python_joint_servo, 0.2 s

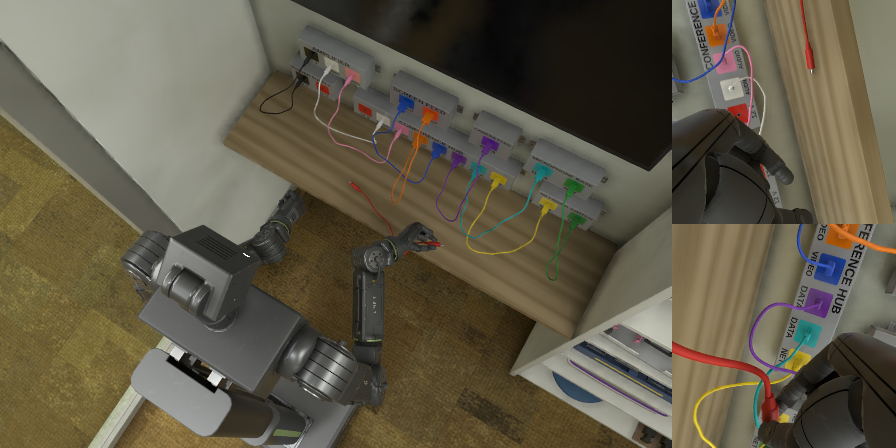R joints 1 12 -26 112 -44 -70 -12, 499 -231 1001, 31 -82 -49, 93 36 0, 1, tips 14 29 104, 14 48 106, 6 38 53, -8 36 47, -18 35 43. L joints -12 16 -33 123 -45 -66 -9, 417 168 971, 43 70 -57, -85 53 0, 12, tips 12 -22 105, 13 -57 106, 5 -37 62, -8 -34 56, -18 -33 50. Torso joints 879. Base. Camera 18 -366 2504, 25 24 -94, 53 -85 -7
right.servo_j([0.022, 0.217, -0.446, 1.960, -0.773, -1.214, -0.205])
right.gripper.move(0.001)
right.move_thumb(0.014, 0.029, 0.104)
right.move_index(0.014, 0.048, 0.106)
right.move_middle(0.006, 0.038, 0.053)
right.move_ring(-0.008, 0.036, 0.047)
right.move_little(-0.018, 0.035, 0.043)
left.servo_j([-0.212, 0.272, -0.585, 2.145, -0.788, -1.152, -0.158])
left.gripper.move(0.012)
left.move_thumb(0.012, -0.022, 0.105)
left.move_index(0.013, -0.057, 0.106)
left.move_middle(0.005, -0.037, 0.062)
left.move_ring(-0.008, -0.034, 0.056)
left.move_little(-0.018, -0.033, 0.050)
torso.move(0.879)
base.move(0.000, 0.000, 0.000)

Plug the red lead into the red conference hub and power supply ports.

right.servo_j([0.010, 0.221, -0.430, 1.949, -0.761, -1.207, -0.186])
right.gripper.move(0.000)
right.move_thumb(0.015, 0.045, 0.099)
right.move_index(0.016, 0.032, 0.100)
right.move_little(-0.018, 0.034, 0.044)
left.move_index(0.012, -0.056, 0.106)
